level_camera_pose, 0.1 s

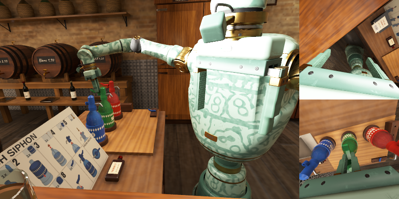R -313 264 969, 17 99 -2, 11 0 99, 13. L 128 122 271, 0 100 0, -56 0 83, 110. Base. Camera 531, -1 33 95, 100 4 0
R422566492517599498511500599013 L532531318500600500444500583110 B500500500

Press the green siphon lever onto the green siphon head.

R422569492517598498511500599000
